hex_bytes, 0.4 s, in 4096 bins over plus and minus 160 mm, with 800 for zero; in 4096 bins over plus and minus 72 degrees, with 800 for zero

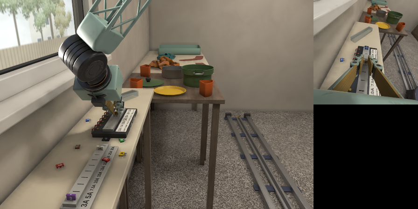R -153 314 879, 6 64 76, 100 0 -8, 18. Camera 376, 0 33 95, 100 1 0

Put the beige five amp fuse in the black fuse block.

7D78057F3800800800EE5
